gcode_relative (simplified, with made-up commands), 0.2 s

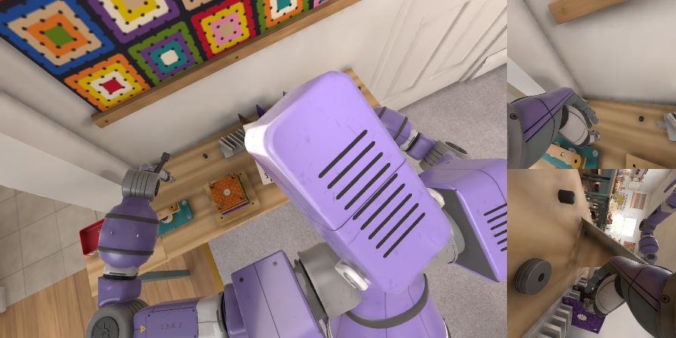R 528 -49 70, 75 51 -42, -54 84 6, 12, tips 15 33 125, 24 61 125, 7 60 125, -10 40 66. L 499 375 183, 1 -25 -97, -78 -60 15, 11, tips 15 -34 124, 24 -60 125, 7 -61 125, -10 -40 66. Base. Camera 108 122 926, 37 0 -93, -40 -90 -16

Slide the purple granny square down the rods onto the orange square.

T1 G91 G1 X8.2 Y5.3 Z-0.4 A-0.3 B-0.1 C0.3 S12.1
T2 G91 G1 X10.3 Y8.1 Z5.9 A5.6 B-3.6 C-4.4 S11.1
